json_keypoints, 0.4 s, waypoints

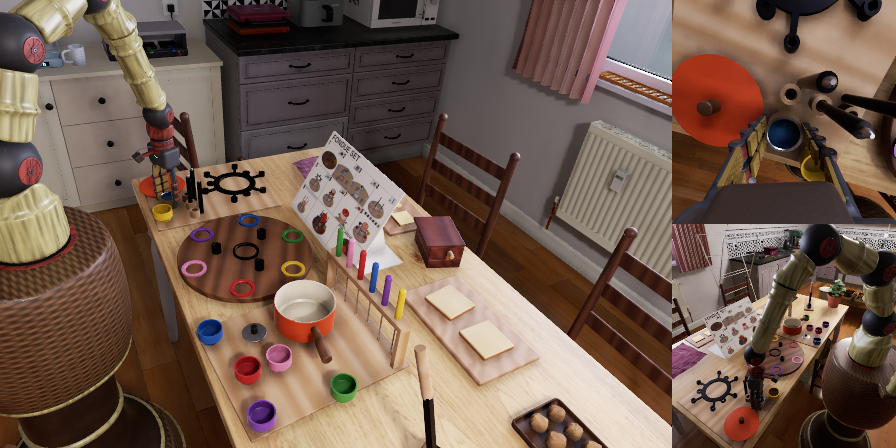R 498 210 40, 0 0 -100, 1 -100 0, 56. Base. Camera -231 -1028 927, 65 50 -57, 65 -75 7
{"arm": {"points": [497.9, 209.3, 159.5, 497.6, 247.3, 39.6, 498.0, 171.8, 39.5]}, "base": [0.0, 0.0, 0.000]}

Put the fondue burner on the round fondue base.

{"arm": {"points": [498.2, 209.4, 159.7, 498.0, 242.4, 39.8, 498.0, 176.7, 39.7]}, "base": [0.1, 0.0, 0.000]}
